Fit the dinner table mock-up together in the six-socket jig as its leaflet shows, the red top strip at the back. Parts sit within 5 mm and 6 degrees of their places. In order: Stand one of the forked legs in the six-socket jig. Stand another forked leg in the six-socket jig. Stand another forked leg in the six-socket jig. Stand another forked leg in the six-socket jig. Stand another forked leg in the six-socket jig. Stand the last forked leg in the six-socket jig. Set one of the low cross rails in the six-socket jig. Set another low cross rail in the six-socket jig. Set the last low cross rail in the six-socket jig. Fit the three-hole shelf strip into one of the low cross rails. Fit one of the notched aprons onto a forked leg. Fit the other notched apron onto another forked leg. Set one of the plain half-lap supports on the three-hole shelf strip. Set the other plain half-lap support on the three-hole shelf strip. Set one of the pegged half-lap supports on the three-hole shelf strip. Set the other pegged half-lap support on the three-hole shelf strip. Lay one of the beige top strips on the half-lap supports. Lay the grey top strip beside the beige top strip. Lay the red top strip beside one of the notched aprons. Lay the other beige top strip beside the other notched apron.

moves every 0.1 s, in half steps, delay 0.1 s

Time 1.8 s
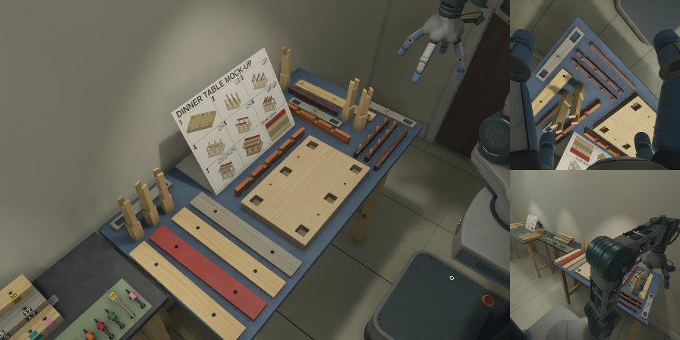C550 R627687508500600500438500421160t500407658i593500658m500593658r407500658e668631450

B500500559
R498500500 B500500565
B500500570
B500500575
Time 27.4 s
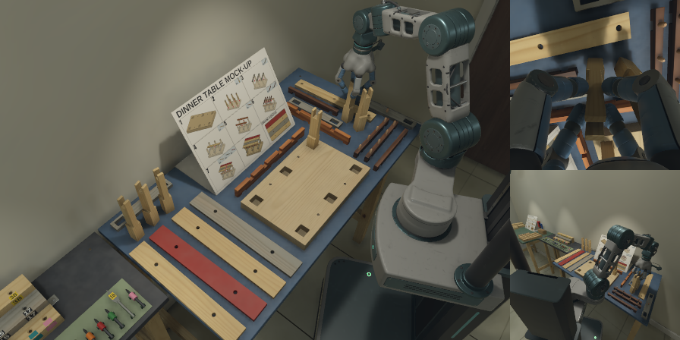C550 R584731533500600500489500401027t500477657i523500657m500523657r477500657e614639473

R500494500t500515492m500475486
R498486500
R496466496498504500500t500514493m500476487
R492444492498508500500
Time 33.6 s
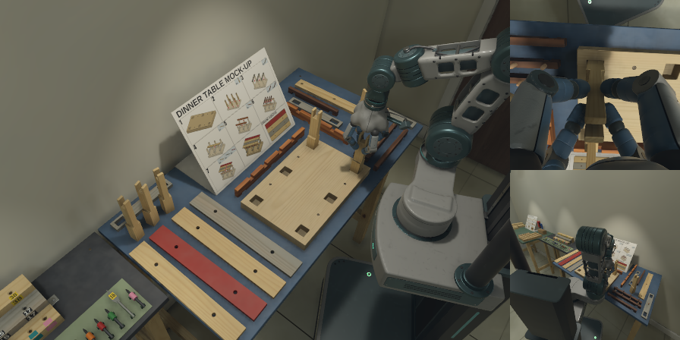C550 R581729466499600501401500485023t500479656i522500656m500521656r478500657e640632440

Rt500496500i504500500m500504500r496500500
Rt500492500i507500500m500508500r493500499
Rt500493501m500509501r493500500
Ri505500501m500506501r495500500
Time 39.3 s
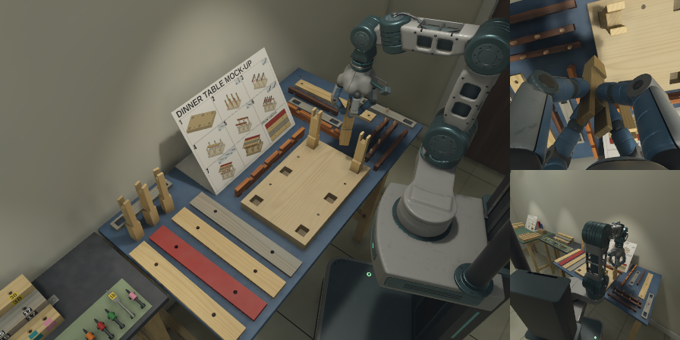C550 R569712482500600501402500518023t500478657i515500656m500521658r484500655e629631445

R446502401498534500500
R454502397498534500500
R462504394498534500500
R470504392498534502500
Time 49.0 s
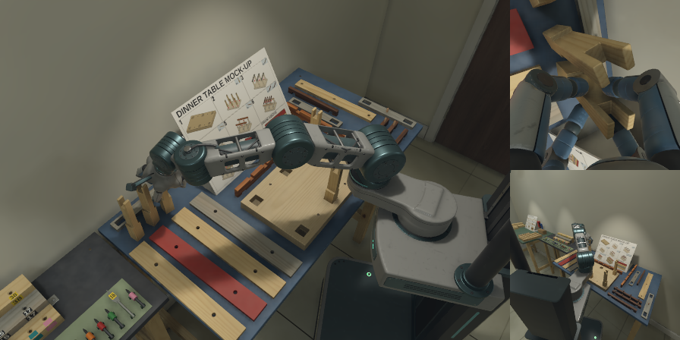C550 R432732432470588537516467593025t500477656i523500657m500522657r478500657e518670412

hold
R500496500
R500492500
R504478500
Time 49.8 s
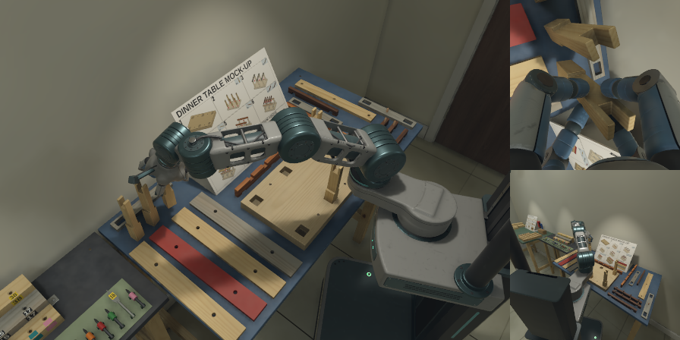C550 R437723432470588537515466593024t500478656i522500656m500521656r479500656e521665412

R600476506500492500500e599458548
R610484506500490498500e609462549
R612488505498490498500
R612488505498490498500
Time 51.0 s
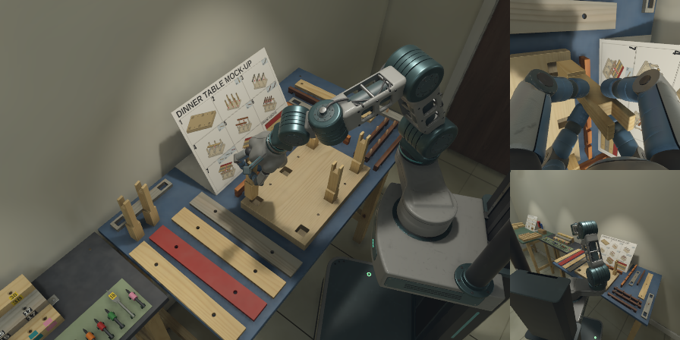C550 R499719435463588530497467594024t500478656i522500656m500521656r479500656e585640434

R508518498
R502504500500500498500
hold
hold
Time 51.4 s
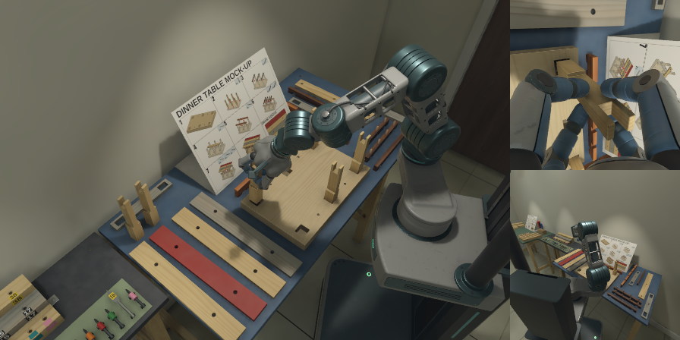C550 R501722435463588530497467594024t500478656i522500656m500521656r479500656e587640434

hold
hold
R502502500
R502506500498502500500
R502510500
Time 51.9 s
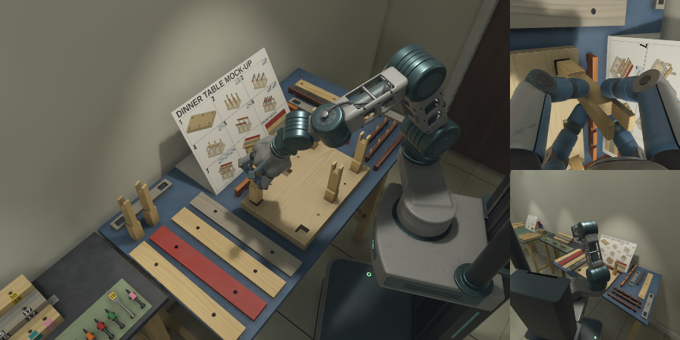C550 R501723435464588530497467594024t500478656i522500656m500521656r479500656e586640434

R500512500
R500512500
R500510500
R502510500
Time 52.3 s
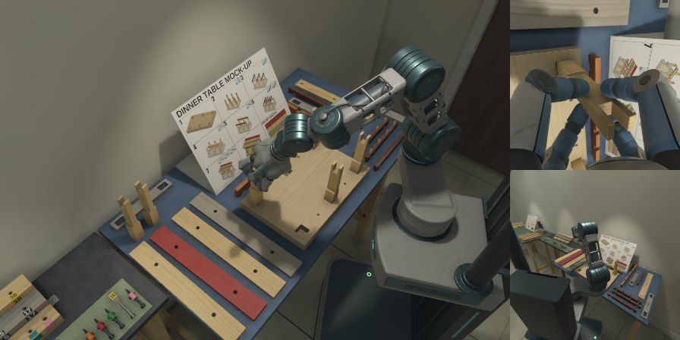C550 R501725435464589529497468595024t500478656i522500656m500521656r479500656e586640434

R500512500
R500512500e492494504
R500512500e490492503
R500510500
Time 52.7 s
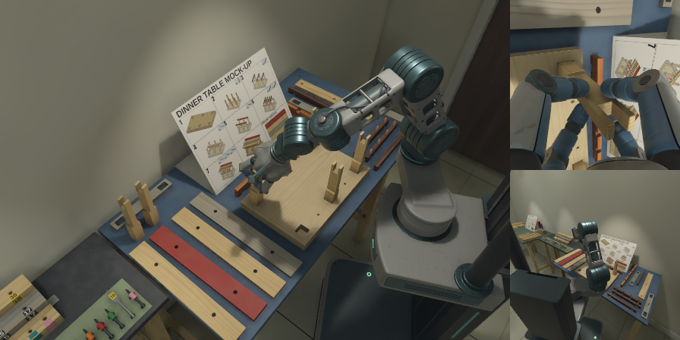C550 R501727435464589529497468595024t500478656i522500656m500521656r479500656e585640434

R502512500
R500512500
R498512500
R500508500
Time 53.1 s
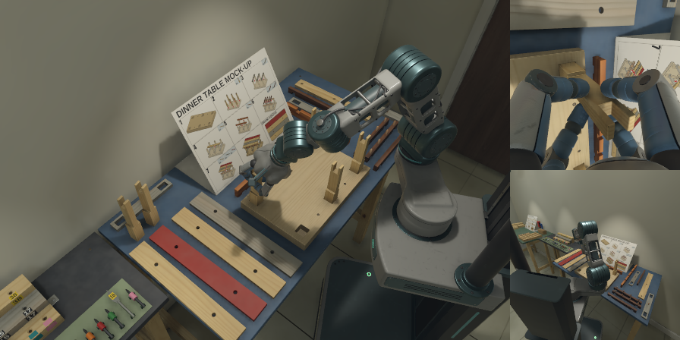C550 R501730435464588529498468595024t500478656i522500656m500521656r479500656e583640434

hold
R500500500
hold
Rt500514493i477499487m500477487r523499486
Ri477499487r523499486
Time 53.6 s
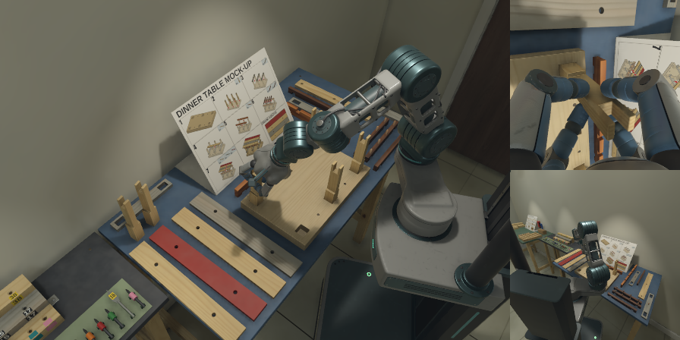C550 R501730435464589529498468595025t500477656i523500656m500522657r478500656e584640434

Ri477499487r523499486
Ri477499488r523499487
Rt500507496i488499494m500488494r512499494
Rt500500501i501500500m500500501r500500501
Rt500498500i502500500m500502500r498500500
Rt500496500i504500500m500504500r496500500
Rt500493500i506500500m500508500r492500500
Rt500491501i508500500m500509500r491500500
Rt500494501i506500501
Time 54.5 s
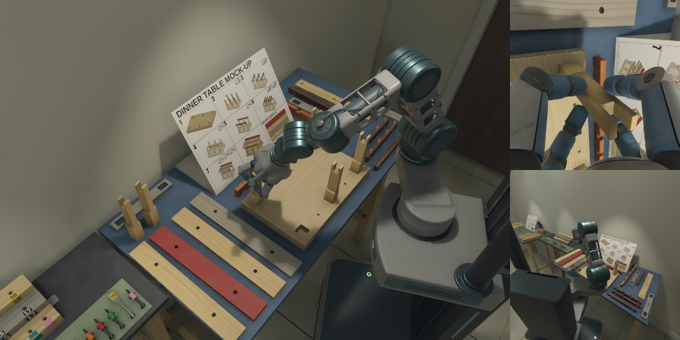C550 R501730435464589529497468595040t500470657i529500657m500529657r471500657e583640434

Ri503500501r497500501
R500484500m500501500
R500454500
R500424500
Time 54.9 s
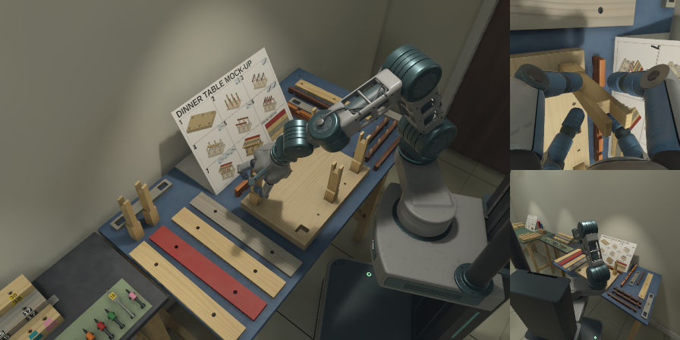C550 R501726435464589529497468595046t500468657i532500658m500533657r468500658e585639434

R500404500
R490404499r499500500
R476420497
R452446491500496498500
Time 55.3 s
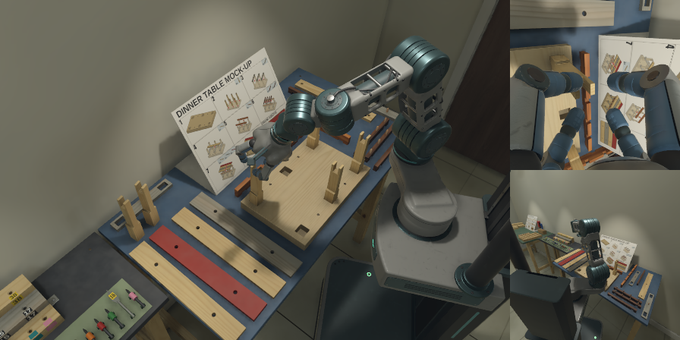C550 R499707435464589529497468595046t500468657i532500658m500533657r468500658e586636436

R423472485502494498500
R401494482502492500500
R391508480502492502500
R391512482502492502500
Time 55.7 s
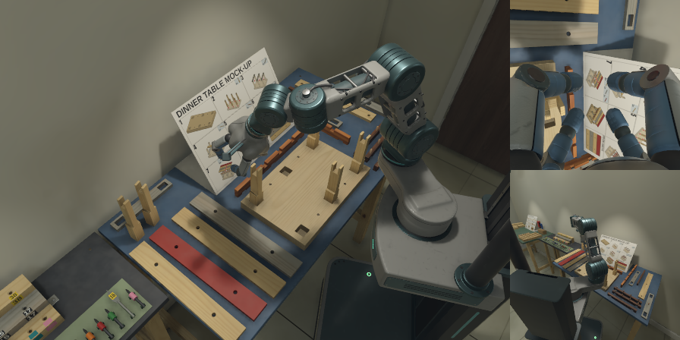C550 R483704432463589527493468594046t500468657i532500658m500533657r467500658e574638433

R389514481500492502500
R387514481500492502500e402544468
R389514481502490502500
R389514481502490502500
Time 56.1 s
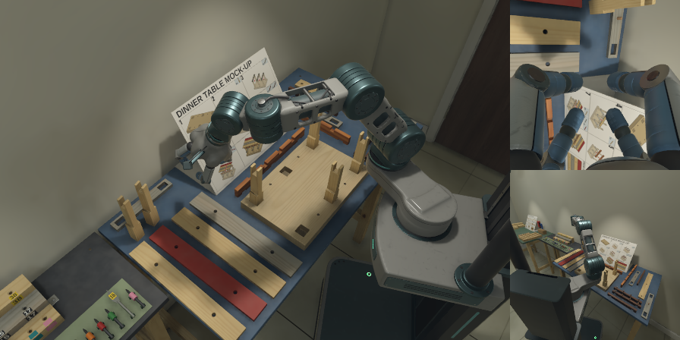C550 R460706428462589525487468594046t500468657i532500658m500533657r467500658e554646426

R387514479502490502500
R387514481500492504500
R389516481500492504500
R403516484502492504500
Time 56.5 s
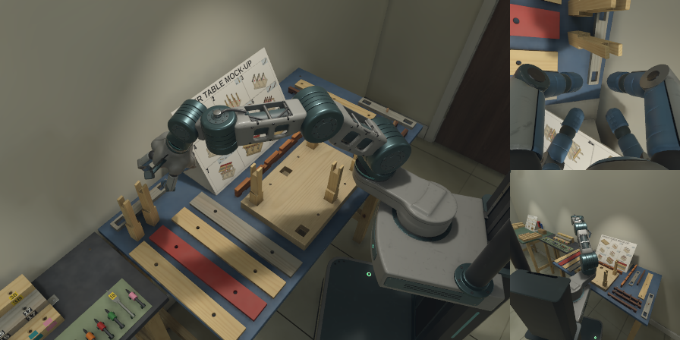C550 R437710424460589523482468593046t500468657i532500658m500533657r467500658e533655418

R423518485502494502500
R450514491502496502500
R476506497
hold
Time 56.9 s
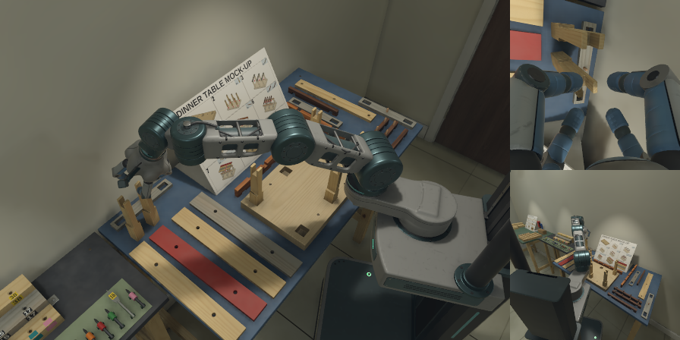C550 R423713421459589522478467592046t500468657i532500658m500533657r467500658e518663409

hold
hold
R500522500
R500542502
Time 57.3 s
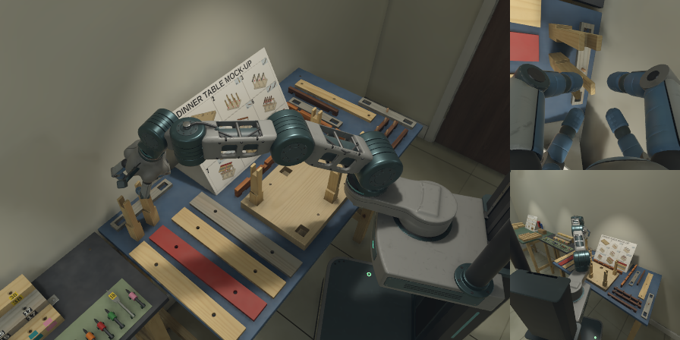C550 R422713421459588522478466592046t500468657i532500658m500533657r467500658e518664409

R500558504500500502500
R500560502e507528522
R502554500
R500544500498498500500
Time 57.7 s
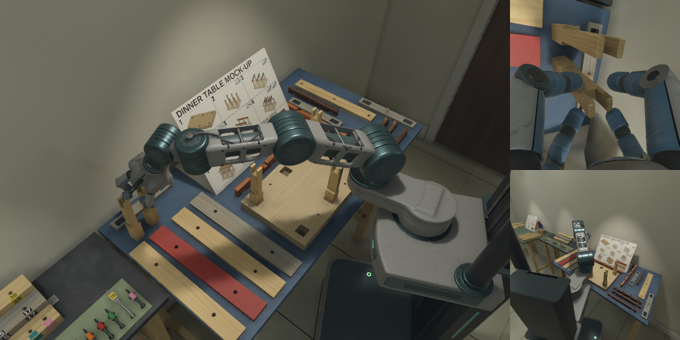C550 R423726421458588523479466592046t500468657i532500658m500533657r467500658e519669414

R500534500
R500526500
R500512502
R500504500
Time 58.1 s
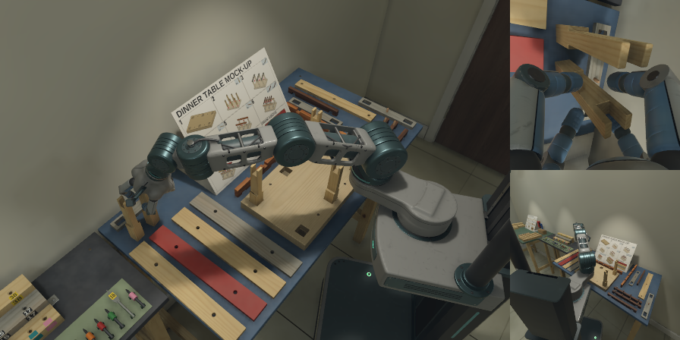C550 R422732421458588522478467592046t500468657i532500658m500533657r467500658e519672415

hold
hold
Rt500511501i488500500m500489501r513500500
hold
Rt500512500i487500500m500488500r513500500
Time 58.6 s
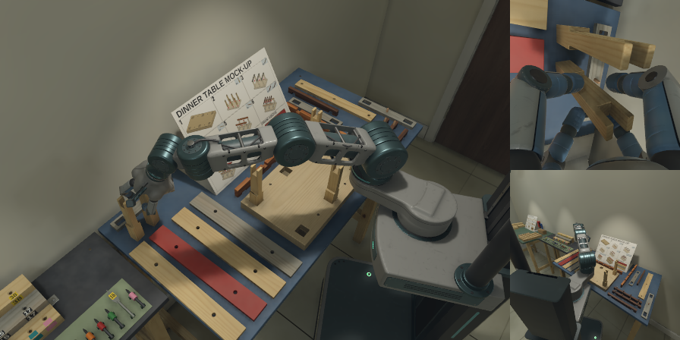C550 R422732421458588522478467592037t500473658i528500658m500529658r472500658e519672415

Rt500503498i496500498m500496498r505500498
Rt500508495i488500493m500487493r514500492
Rt500514492i479500487m500477487r523500486
R500496500t500516491i475500485m500474485r526500484
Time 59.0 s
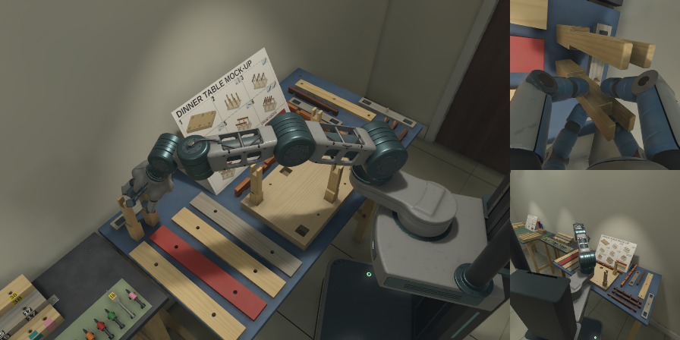C550 R422732421458588522478467592027t500477657i522500657m500523657r477500657e519672415

R500492500i477500487r525500486
R506478502
R516458507m500476487
R539446516500502500500
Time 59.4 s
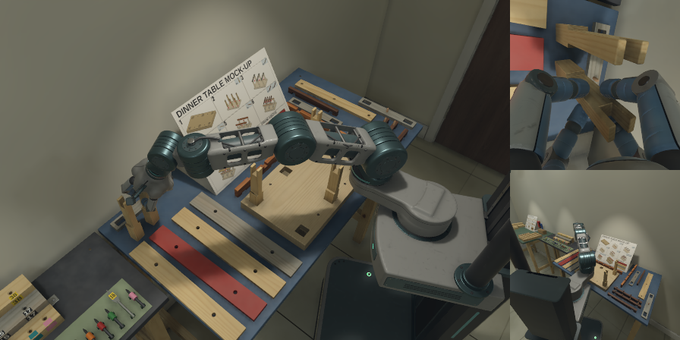C550 R423729422458588522478467592025t500478656i521500656m500523657r478500657e520671415

R568448528500504500500
R590456537500506500500
R602464544500506500500e593452550
R604468544500506498500e591456545
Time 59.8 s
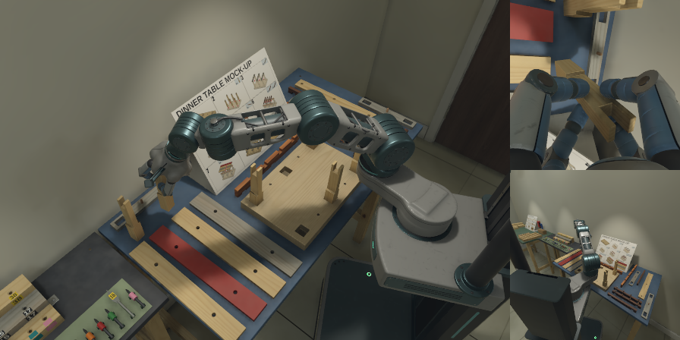C550 R438719428458588523481466592025t500478656i521500656m500523657r478500657e532660421

R606470542500506498500
R606472542498506498500
R606476542498508498500
R606480544500508498500
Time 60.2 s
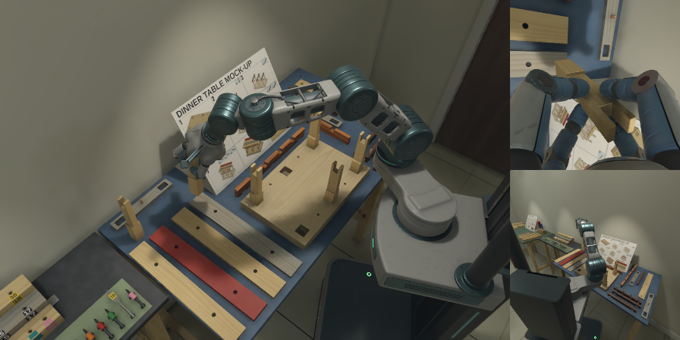C550 R460713437459588525485467593025t500478656i521500656m500523657r478500657e552651431

R606486542500506496500
R608488544500506496500
R608492544498506498500
R606496544498506498500
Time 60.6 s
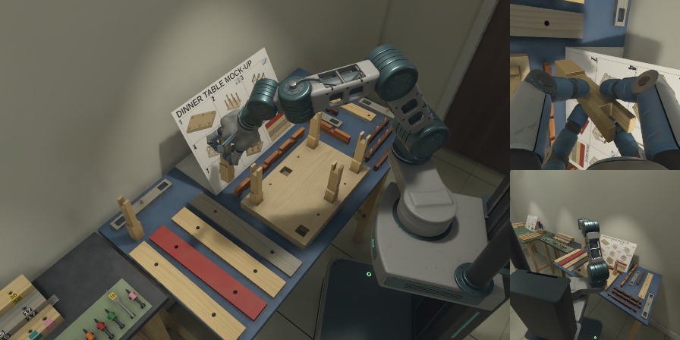C550 R485709447460588527489466594025t500478656i521500656m500523657r478500657e579640439

R608502544500508498500
R606510544500508498500
R604522542500506498500e594486510
R602530542498506498500
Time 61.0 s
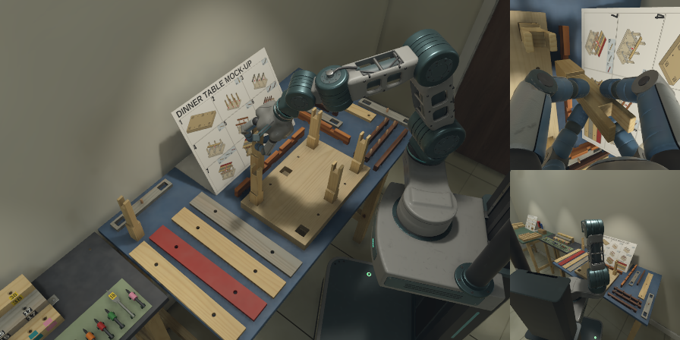C550 R507712457462588529494466594025t500478656i521500656m500523657r478500657e599635442

R596534540498506498500
R576538533
R551544521500502498500
R525536510500502498500
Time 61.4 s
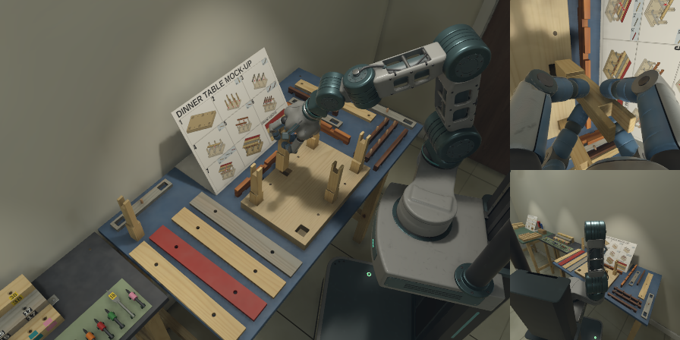C550 R522719463463588530496467594025t500478656i521500656m500523657r478500657e611633443

R508518502
hold
hold
hold
R500500500
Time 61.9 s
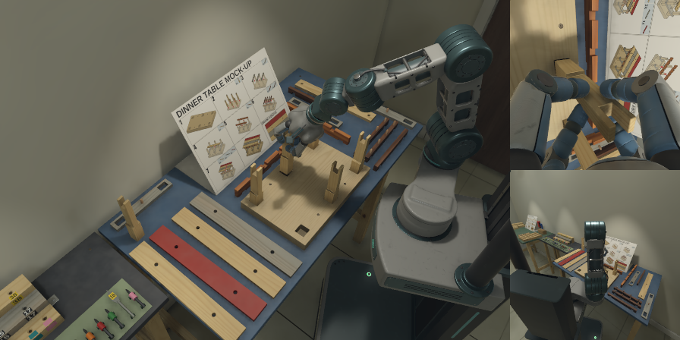C550 R524722464464588530497467594025t500478656i521500656m500523657r478500657e612633443

R500504500
R500506500502500500500
R500508500504500500500
R500510500
R500512500
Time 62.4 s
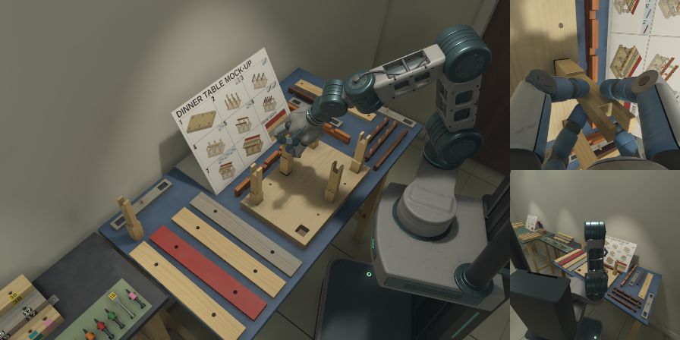C550 R524723464463588531497465594025t500478656i521500656m500523657r478500657e611634442

R500512500
R500510500t500514493i477499487m499476486r525499485
R500510500i477499487m499476486r525499485
R502510500i477499487m499476486r525499485
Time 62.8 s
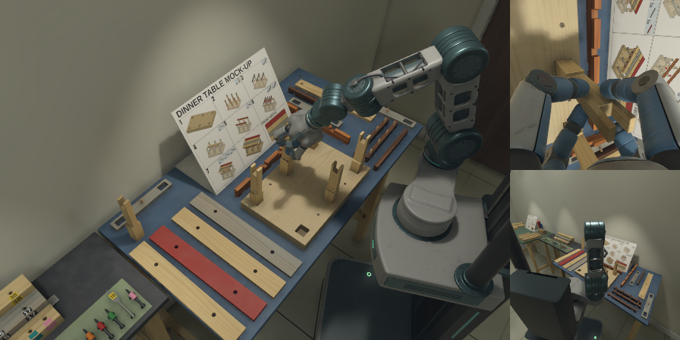C550 R524726464464588531497465594025t500478656i521500656m500523657r478500657e610634442

R502510500i477499487m499476486r524499486
R500510500i477499487m499476486r524499486
R500510500i477499487m499476486r524499486
R500510500i477499487m499476486r524499486
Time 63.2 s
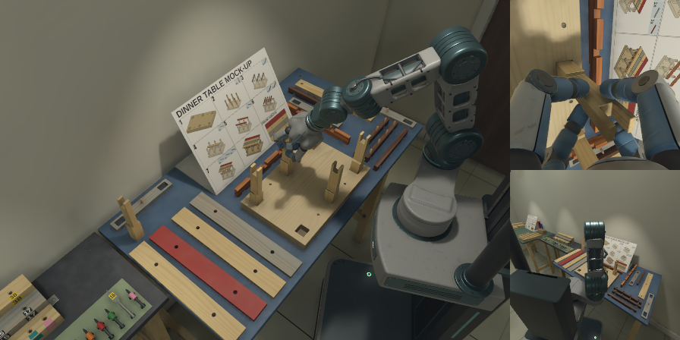C550 R524728464463588531497465594025t500478656i521500656m500522656r479500656e609634442

R500510500i477499487m499476486r524499486
R500510500i477499487m499476486r524499486
R500510500i477498487m499476486r524499486
Ri477498487m499476486r524498486
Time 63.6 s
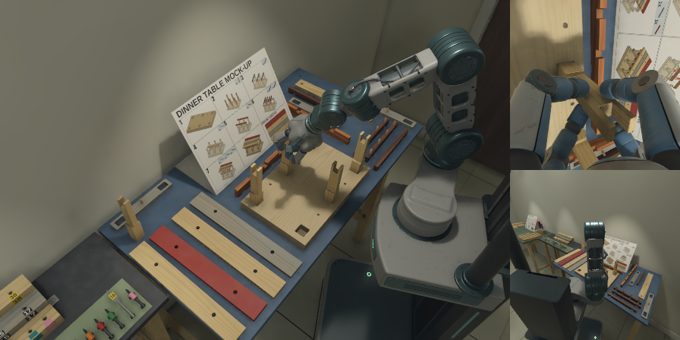C550 R524730464464588531497465594025t500478656i521500656m500522656r479500656e608635442

Ri477498487m499476486r524498486
R500500500i477498487m499476486r524498486
Rt500514494i477498488m499476487r524498486
Ri477498488m499476487r524498486
Ri477498487m499476486r524498486
Ri477498487m499476486r524498486
Ri477498487m499476486r524498486
Rt500507497i488499495m500487494r513499494
Rt500500499i500500501m500500501r500500499
Rt500498500i502500500m500502500r498500500
Rt500496500i504500500m500504500r496500500
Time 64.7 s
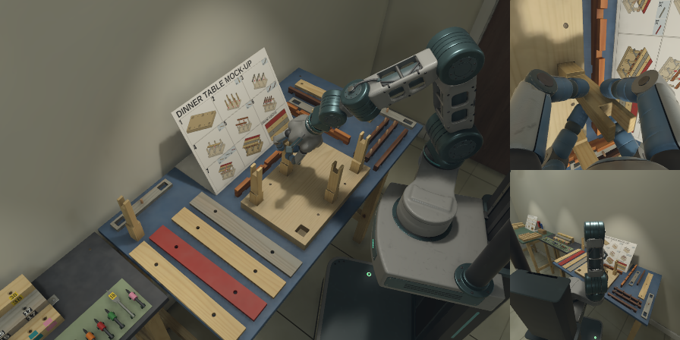C550 R524730464463588531497465594027t500477656i522500657m500523657r478500657e608635442

Rt500492500i508500499m500507499r492500500
Rt500491501i510500500m500508500r491500500
Rt500494501i507500500m500506500
Rt500498501i504500501r497500501
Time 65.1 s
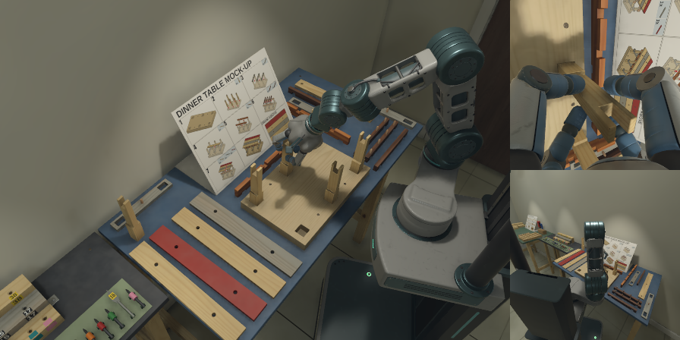C550 R525730464464588531497465594044t500468657i530500657m500531657r469500657e608635442

R500484500
R500456500
R498426500
R498404500
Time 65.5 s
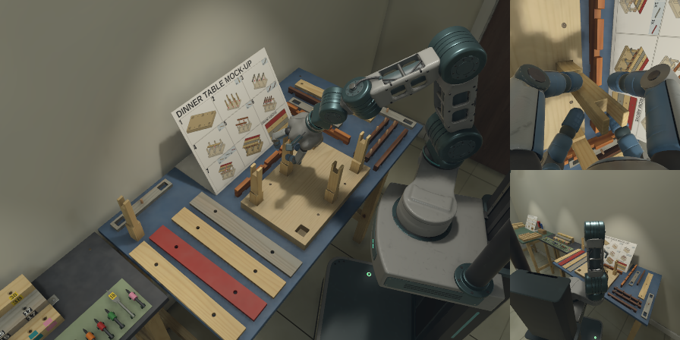C550 R525724464463588531497465594046t500467658i533500657m500533657r468500658e612633443

R492402496
R483418489
R459444478502500500500
R434470464504500502500
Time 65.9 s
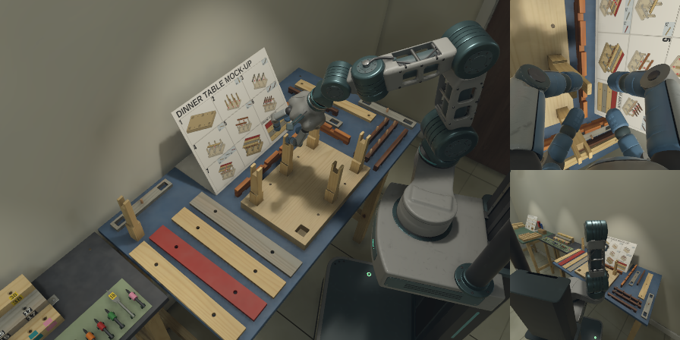C550 R523707463463588531497465594046t500467658i533500657m500533657r468500658e615632444

R415488451504498504500
R407498442504498504500
R407502440504498506500
R406504436506498506500
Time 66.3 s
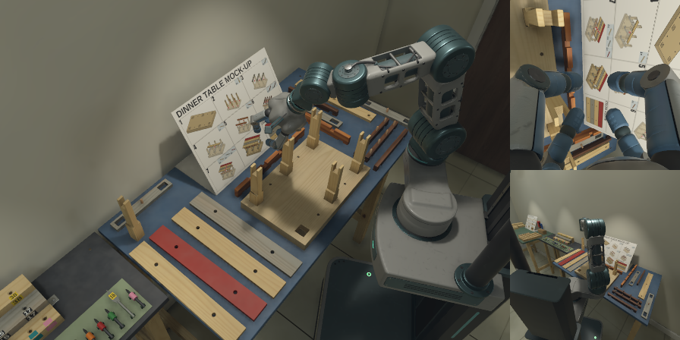C550 R504703452461586532496463593046t500467658i533500657m500533657r468500658e595635440

R408506436506498506500
R408508436504498506500
R408508436504498506500
R408508436504498506500
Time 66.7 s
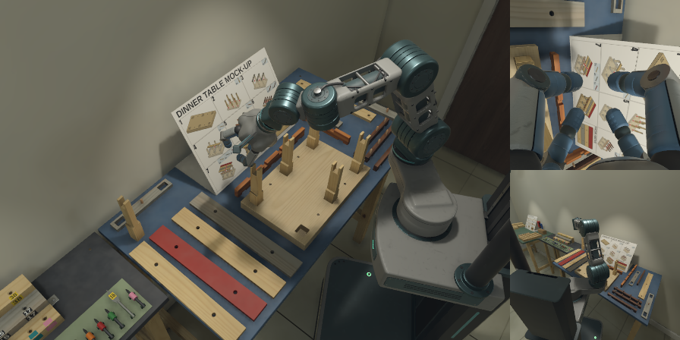C550 R485705439457584534497461592046t500467658i533500657m500533657r468500658e575640432

R408510436504498506500
R407510440504498508500
R405508444506498508500
R403508446506498506500
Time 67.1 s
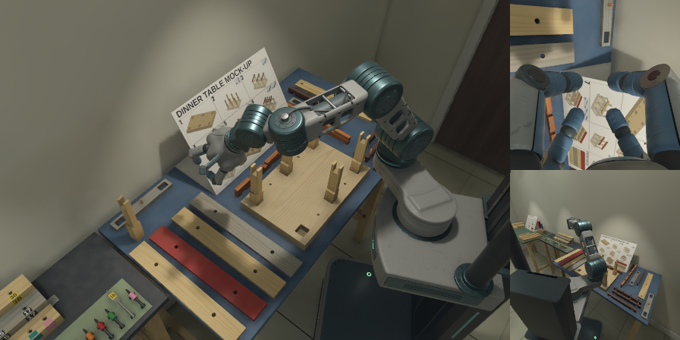C550 R465706426454581536497459591046t500467658i533500657m500533657r468500658e556647421

R401510448504498506500
R399508452504496506500
R398506458504496508500
R394508462504498508500
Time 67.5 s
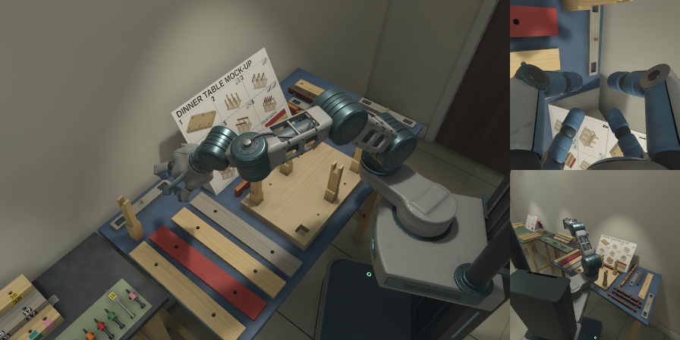C550 R444708416451579537497456590046t500467658i533500657m500533657r468500658e537656409

R394508468504498506500
R391510474506496506500
R403510482506496508500
R422510489
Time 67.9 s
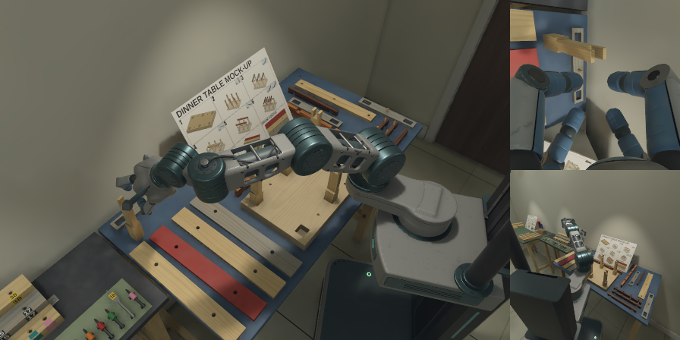C550 R422710409447576538498454589046t500467658i533500657m500533657r468500658e519665395

R450506497
R476502499
hold
hold
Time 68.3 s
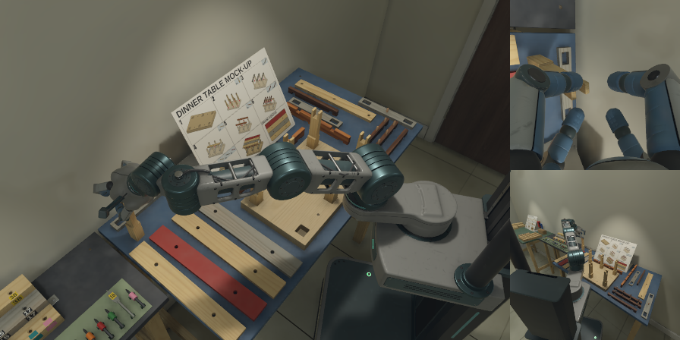C550 R413712408446575539498453588046t500467658i533500657m500533657r468500658e514670390

hold
R498522502502500502500
R498544504
R498562506e501528520
